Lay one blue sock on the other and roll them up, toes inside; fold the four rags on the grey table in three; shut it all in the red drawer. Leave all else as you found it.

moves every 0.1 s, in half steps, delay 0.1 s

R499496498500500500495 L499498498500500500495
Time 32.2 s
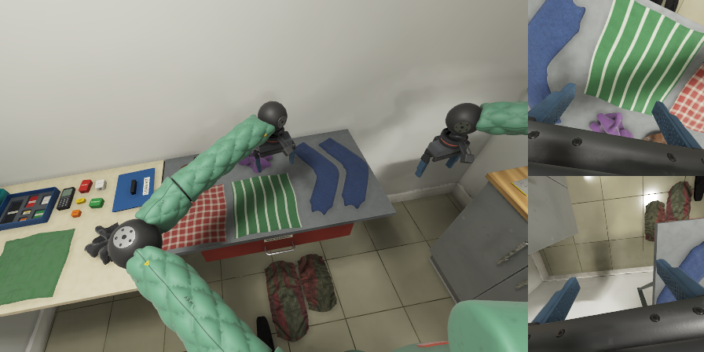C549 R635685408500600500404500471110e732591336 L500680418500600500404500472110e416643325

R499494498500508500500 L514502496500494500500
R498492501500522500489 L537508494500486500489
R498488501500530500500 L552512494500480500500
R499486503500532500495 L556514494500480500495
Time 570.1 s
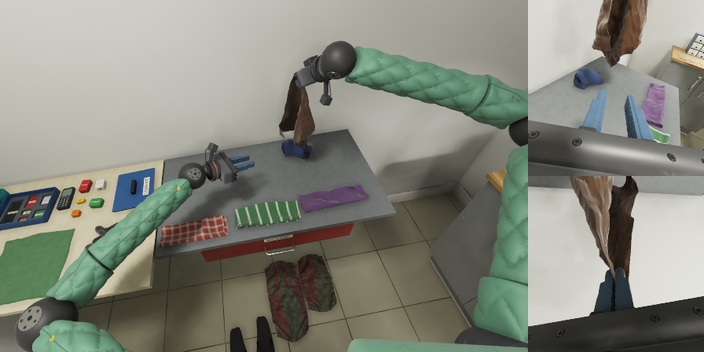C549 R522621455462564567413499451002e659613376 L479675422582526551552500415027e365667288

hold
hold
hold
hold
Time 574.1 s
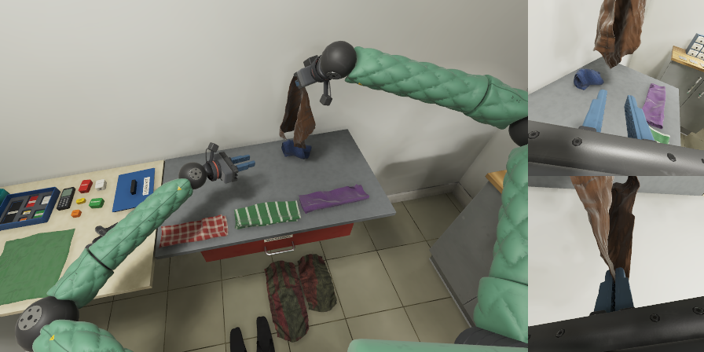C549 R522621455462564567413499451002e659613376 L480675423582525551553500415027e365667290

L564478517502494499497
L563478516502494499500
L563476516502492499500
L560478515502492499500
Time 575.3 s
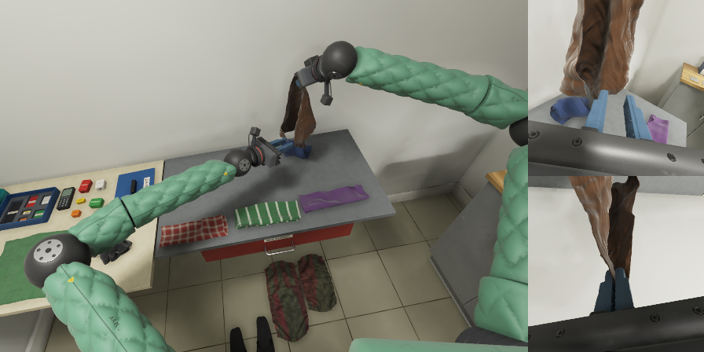C549 R523621455462564567413499451002e659613376 L513666432577521561562499422024e382633311

L501496497
hold
hold
hold
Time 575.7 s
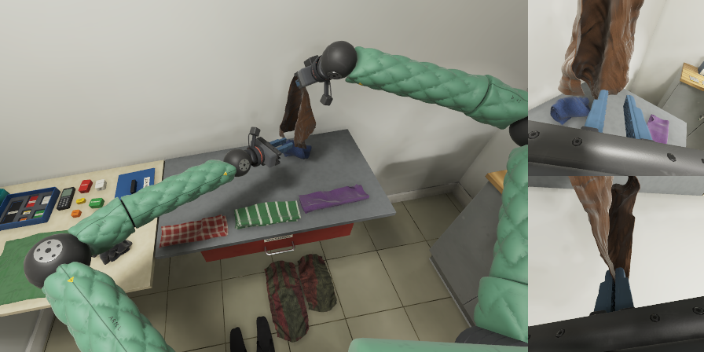C549 R523621455462564567413499451002e659613376 L513666433577521561562499422024e382633311

hold
hold
hold
hold
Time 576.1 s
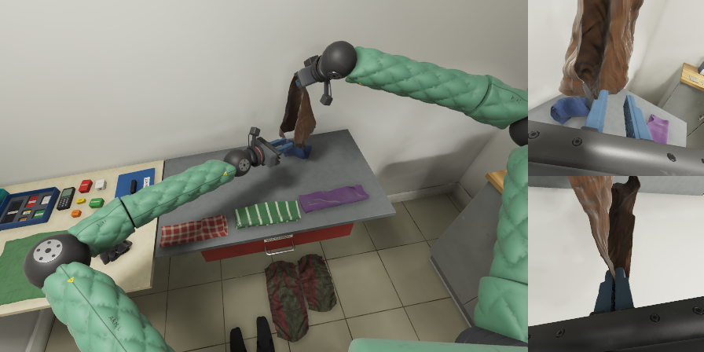C549 R523621455462564567413499451002e659613376 L513666433577521561562499422024e382634311

hold
hold
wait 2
L513500498500494500503
L524504501502488499500e548406521
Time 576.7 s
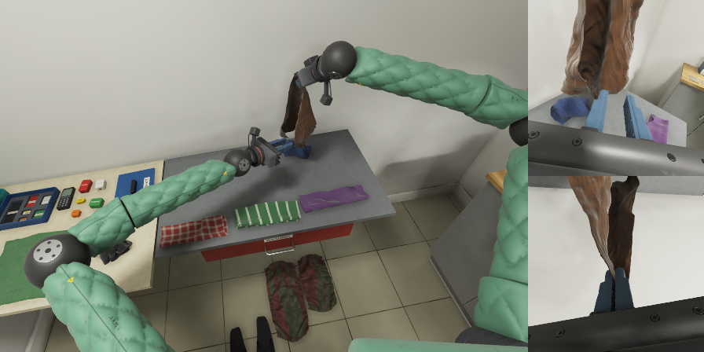C549 R523621455462564567413499451002e659613376 L513666433576521561563499422024e382634311

L529502500503484501505e567388525
L530506502501480502500e581388528
L528508503498478501500
L527508504500478500500
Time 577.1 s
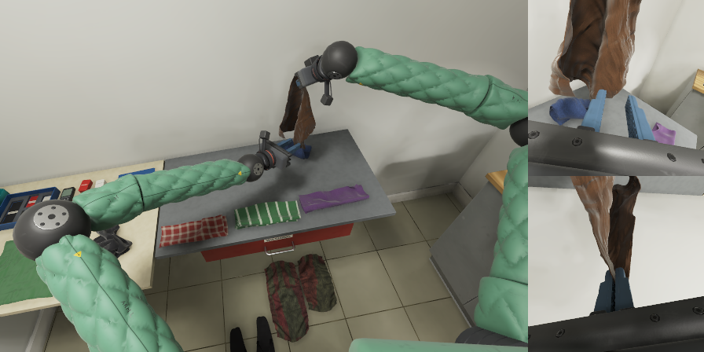C549 R523621455462564567413499451002e659613376 L519668433568520570572500431029e396607314

L526508502500478500505
L526508502501478502500
L523504502501482502500e568468527
Le531498521
